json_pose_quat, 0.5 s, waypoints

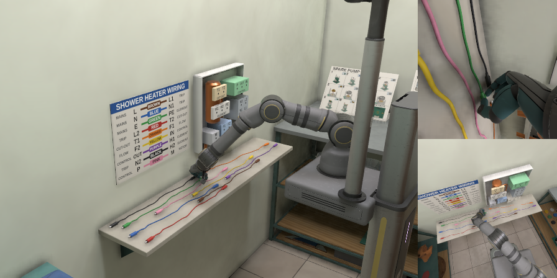R 588 159 7, 4 -58 -81, 100 7 0, 1, tips 15 28 91, 15 47 92, 5 37 57. Base. Camera -471 1410 835, 59 -72 -37, -77 -63 1
{"arm": {"position": [0.588, 0.159, 0.007], "rotation": [0.223, 0.649, 0.696, -0.211], "gripper": 0.001, "thumb": [0.015, 0.028, 0.091], "index": [0.015, 0.047, 0.092], "middle": [0.005, 0.037, 0.057]}, "base": [0.000, 0.000, 0.000]}

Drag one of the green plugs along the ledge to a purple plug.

{"arm": {"position": [0.589, 0.152, 0.022], "rotation": [0.236, 0.637, 0.699, -0.221], "gripper": 0.000, "thumb": [0.016, 0.039, 0.085], "index": [0.018, 0.036, 0.085], "middle": [0.005, 0.038, 0.053]}}
